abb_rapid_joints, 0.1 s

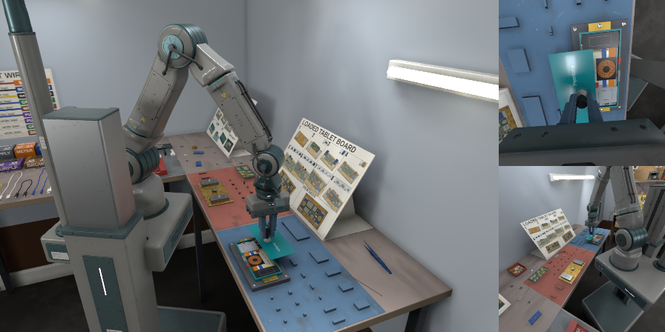R joints 101 25 -1 123 1 33 -131, -24 -405 71, 0 0 -100, -47 88 0, 17. Torso joints 489. Base. Camera -816 -456 636, 90 12 -41, 12 -99 0
MoveAbsJ [100.7,24.5,-1.3,122.6,1.5,33.0,-131.0], vmax, fine, tool0;
g_MoveTo 16.6;
Set_torso [489.0];
Set_base [0.0,0.0,0.0];

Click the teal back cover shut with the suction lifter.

MoveAbsJ [105.2,23.9,-1.6,124.8,1.4,31.5,-135.7], vmax, fine, tool0;
g_MoveTo 0.0;
